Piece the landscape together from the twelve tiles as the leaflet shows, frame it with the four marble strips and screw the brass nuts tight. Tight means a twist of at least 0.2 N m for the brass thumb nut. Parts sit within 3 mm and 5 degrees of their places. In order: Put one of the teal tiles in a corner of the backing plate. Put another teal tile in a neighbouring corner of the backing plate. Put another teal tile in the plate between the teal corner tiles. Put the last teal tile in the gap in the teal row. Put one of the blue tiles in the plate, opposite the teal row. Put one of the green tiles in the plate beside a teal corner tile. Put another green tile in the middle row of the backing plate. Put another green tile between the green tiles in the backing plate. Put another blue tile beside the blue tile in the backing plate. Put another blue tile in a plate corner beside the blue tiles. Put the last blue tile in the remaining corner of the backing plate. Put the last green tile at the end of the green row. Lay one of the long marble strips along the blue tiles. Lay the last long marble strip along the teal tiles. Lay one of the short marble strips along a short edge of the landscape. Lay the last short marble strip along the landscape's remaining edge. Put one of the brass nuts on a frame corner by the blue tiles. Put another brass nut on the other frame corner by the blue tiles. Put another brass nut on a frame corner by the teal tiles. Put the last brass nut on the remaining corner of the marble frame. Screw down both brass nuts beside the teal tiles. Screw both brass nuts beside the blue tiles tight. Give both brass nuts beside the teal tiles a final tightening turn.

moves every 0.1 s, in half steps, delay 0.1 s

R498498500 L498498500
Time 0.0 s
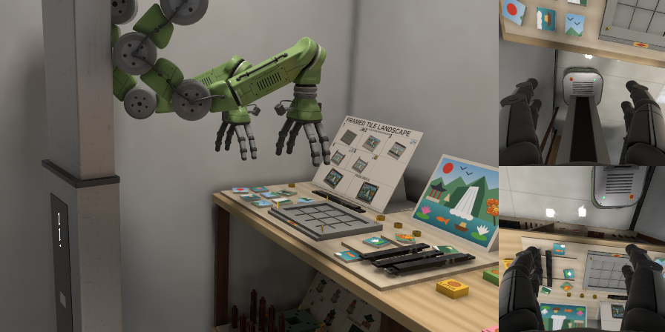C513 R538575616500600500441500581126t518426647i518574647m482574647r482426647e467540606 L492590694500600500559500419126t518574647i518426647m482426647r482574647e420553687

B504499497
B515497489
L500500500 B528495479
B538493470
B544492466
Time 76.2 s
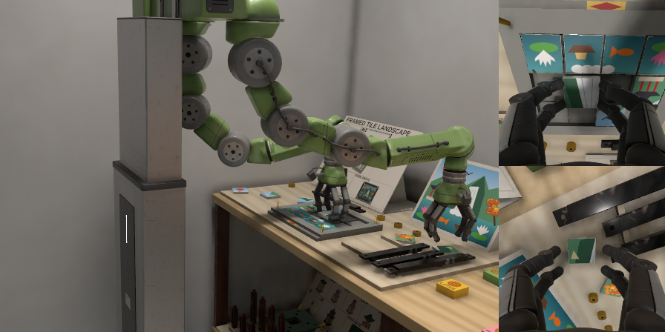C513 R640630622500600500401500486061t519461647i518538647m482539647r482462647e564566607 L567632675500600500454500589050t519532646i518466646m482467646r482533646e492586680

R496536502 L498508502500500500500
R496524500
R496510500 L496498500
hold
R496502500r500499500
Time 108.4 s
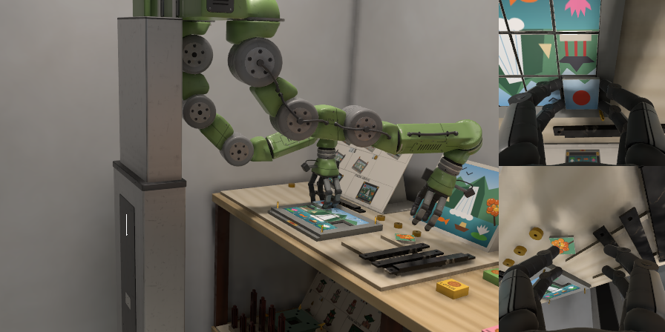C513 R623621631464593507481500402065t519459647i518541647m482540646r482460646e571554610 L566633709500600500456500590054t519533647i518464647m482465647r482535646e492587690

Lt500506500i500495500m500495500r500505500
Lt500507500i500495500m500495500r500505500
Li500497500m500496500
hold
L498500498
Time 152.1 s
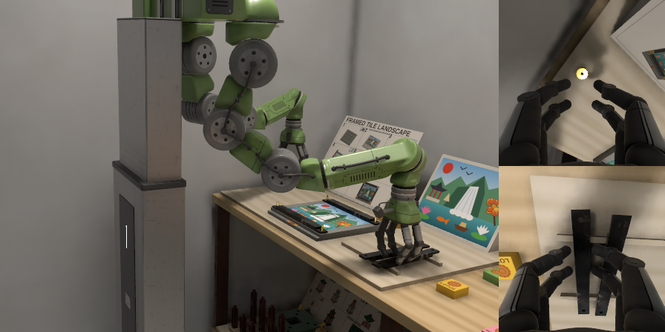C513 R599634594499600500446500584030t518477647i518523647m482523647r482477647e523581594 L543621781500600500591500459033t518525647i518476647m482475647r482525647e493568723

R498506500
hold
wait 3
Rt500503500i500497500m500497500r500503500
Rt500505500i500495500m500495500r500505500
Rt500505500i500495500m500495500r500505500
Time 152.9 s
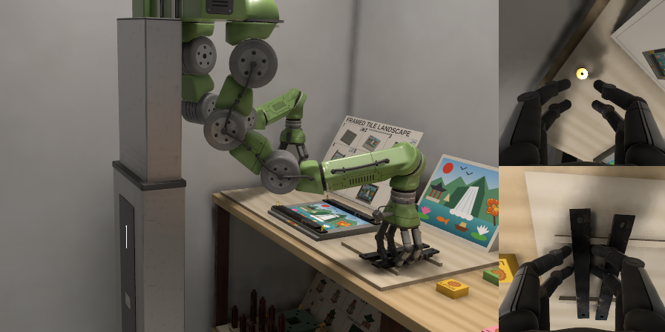C513 R599635594500600500446500584027t518478647i518522647m482521647r482478647e523582594 L543621781500600500591500459033t518525647i518476647m482475647r482525647e493568723

Rt500501500i500499500m500499500r500501500
Rt500505498i500492497m500492497r500508497
Rt500511496i500485494m500484494r500516494
R498496498t500514495i500480492m500480492r500520492
R500476498
R496454504
R481440533
R467440564500502500500t500513495
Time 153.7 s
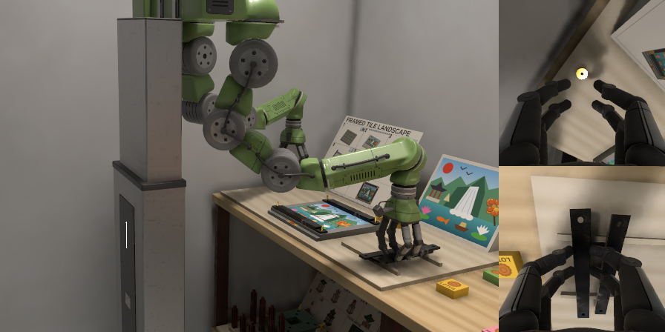C513 R599631594500600500446500584021t518482646i518518646m482518646r482482646e523580595 L543621781500600500591500459033t518525647i518476647m482475647r482525647e493568723

R455460587500504500500
R448482600
R446496600502504502500
R450500596502504502500
R453500591502504502500
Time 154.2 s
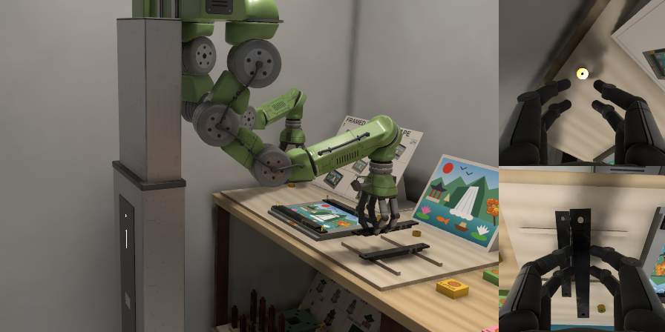C513 R588622616500600499448501586021t518482646i518518646m482518646r482482646e515579598 L543621781500600500591500459033t518525647i518476647m482475647r482525647e493568723

R453498589502504500500
R453498587502504500500
R453500587
R455500587502504500500
R455504585
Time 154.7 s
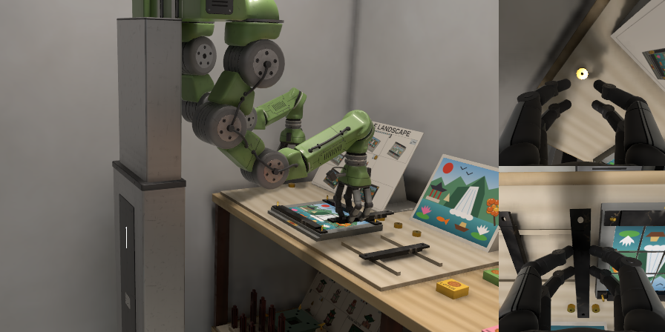C513 R576622640500600499451501587021t518482646i518518646m482518646r482482646e513581600 L543621781500600500591500459033t518525647i518476647m482475647r482525647e493568723

R465510564
R479516537
R491512515
hold
R500498498502502500500
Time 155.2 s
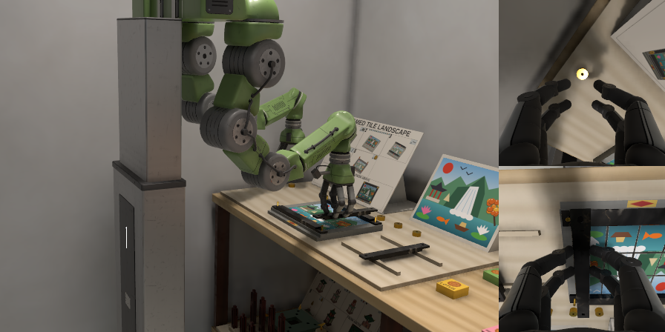C513 R568625655500600499452501588021t518482646i518518646m482518646r482482646e514583604 L543621781500600500591500459033t518525647i518476647m482475647r482525647e493568723

hold
hold
R500500494
R503500490502500498500
R503500488
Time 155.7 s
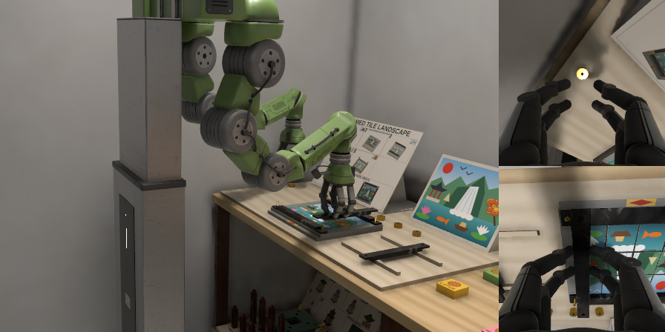C513 R569626654500600500453500588021t518482646i518518646m482518646r482482646e514583604 L543621781500600500591500459033t518525647i518476647m482475647r482525647e493568723

R503500488
R503500488
R505500488
R505500488
R503502488
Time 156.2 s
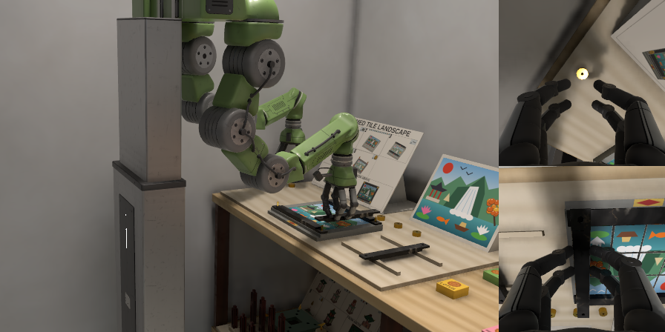C513 R570626652500600501453499588021t518482646i518518646m482518646r482482646e513584602 L543621781500600500591500459033t518525647i518476647m482475647r482525647e493568723

R503504490500500498500
R503504492
R500506494
R498508496
R498510498
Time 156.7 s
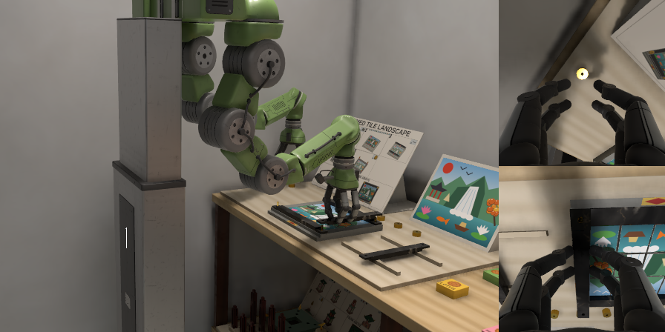C513 R571628650501600501453500588021t518482646i518518646m482518646r482482646e513585602 L543621781500600500591500459033t518525647i518476647m482475647r482525647e493568723

R500510498
R500510498
R500508498
R500508498
R498510498
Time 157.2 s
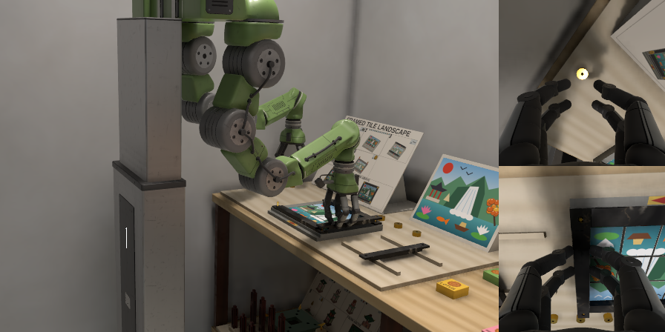C513 R571631650501600501453500588021t518482646i518518646m482518646r482482646e513586601 L543621781500600500591500459033t518525647i518476647m482475647r482525647e493568723

R498510498
R498508498
hold
hold
R500500498t500510496i500486495m500486495r500514495
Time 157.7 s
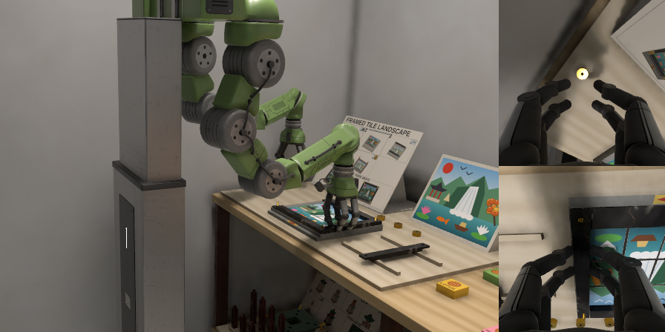C513 R571633650501600501453500588021t518482646i518518646m482518646r482481646e512587601 L543621781500600500591500459033t518525647i518476647m482475647r482525647e493568723

Rt500503499i500495499m500495499r500505499
Rt500499500i500501500m500501500r500499500
Rt500499500i500501500m500501500r500499500
Rt500498500i500502500m500502500r500498500
R498500498t500498500i500502500m500502500r500498500
Rt500498500
hold
R498496498i500501500
R500478498
R504456494m500501500
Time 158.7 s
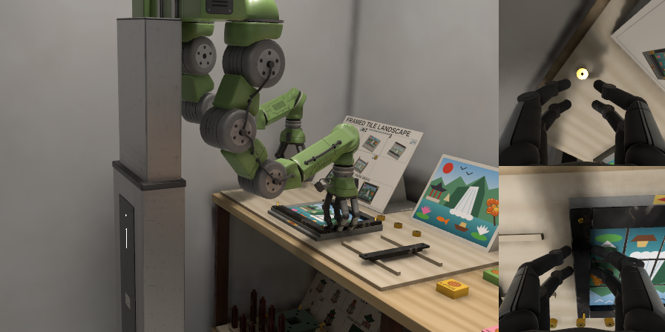C513 R571633650501600501453500588028t518478647i518522646m482522647r482478647e512587601 L543621781500600500591500459033t518525647i518476647m482475647r482525647e493568723

R522444478502500494500r500499500
R543444459505500488500i500501500
R560466448507500487500
R569488443509500485500
R572498445509500483500
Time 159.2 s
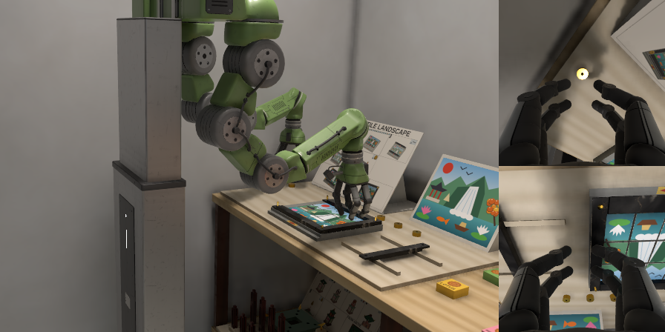C513 R580621643507600505453499588029t518478647i518523646m482523647r482477647e513584600 L543621781500600500591500459033t518525647i518476647m482475647r482525647e493568723

R576500446507500483500
R573500437508500481500
R564500427510500481500
R548500417510500481500
R531500414507502483500
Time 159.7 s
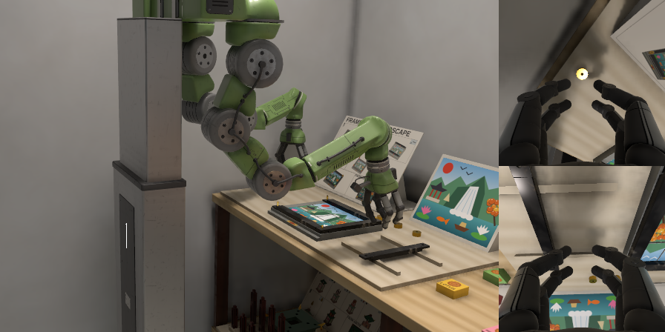C513 R599621627522597513453499588029t518478647i518523646m482523647r482477647e516587598 L543621781500600500591500459033t518525647i518476647m482475647r482525647e493568723

R518502427505502484500
R510504449503500488500
R506502472
hold
hold
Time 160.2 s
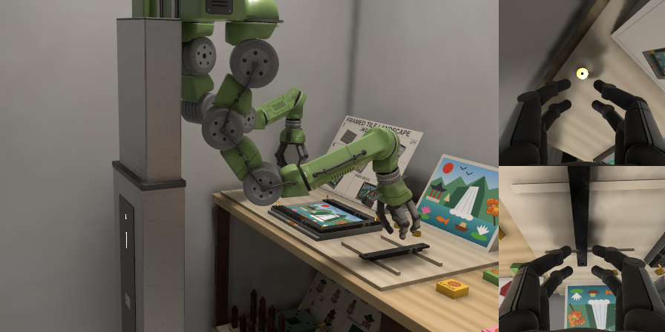C513 R605622611533593518453500588029t518478647i518523646m482523647r482477647e512590595 L543621781500600500591500459033t518525647i518476647m482475647r482525647e493568723

R498500500
hold
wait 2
R498500500
hold
hold
